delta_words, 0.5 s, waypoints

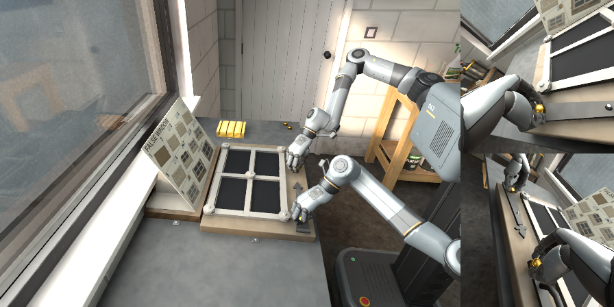R 278 693 894, 0 100 -1, -80 0 -60, 17, tips 17 29 123, 25 62 124, 6 63 125, -13 40 65. L 239 693 615, -1 100 -1, 93 2 37, 16, tips 18 -30 123, 25 -63 124, 6 -63 124, -13 -40 64. Base. Camera 718, -1 57 82, 100 1 0

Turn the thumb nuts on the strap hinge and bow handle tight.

R left 3 up 1 away 1 cw 54 close 17t502526490i499489496m500484493r500500495 L up 1 near 1 cw 54 close 15t501475490i499512496m500513494r500499495 B500500500
